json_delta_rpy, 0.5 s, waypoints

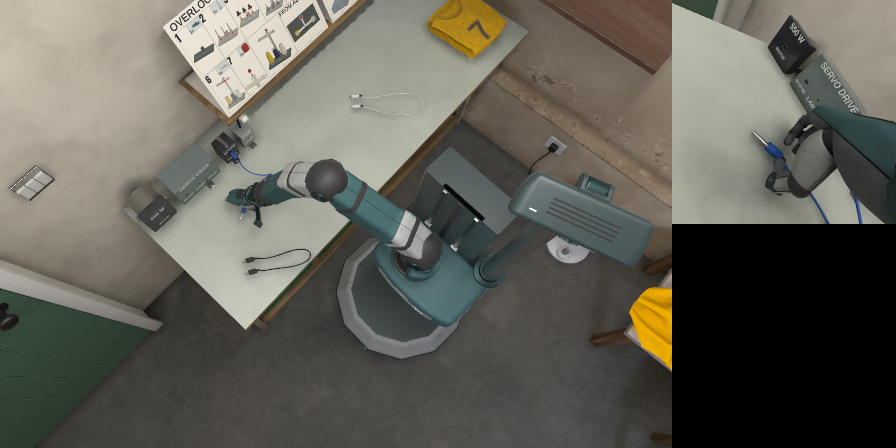R 293 -536 9, -6 -3 -100, 46 -89 0, 15, tips 17 26 106, 17 68 108, 6 44 74. Base. Camera 444 110 1583, -20 -23 -95, -72 69 -2

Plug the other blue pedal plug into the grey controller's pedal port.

{"arm": {"position": {"x": 1.2, "y": 0.0, "z": -13.1}, "rotation": {"roll": 0.0, "pitch": -0.1, "yaw": 0.0}, "grip": 0.08, "thumb": {"thumb_x": 0.0, "thumb_y": 5.0, "thumb_z": 0.0}, "index": {"index_x": 0.0, "index_y": -5.0, "index_z": 0.0}, "middle": {"middle_x": 0.0, "middle_y": -0.4, "middle_z": -0.2}}}
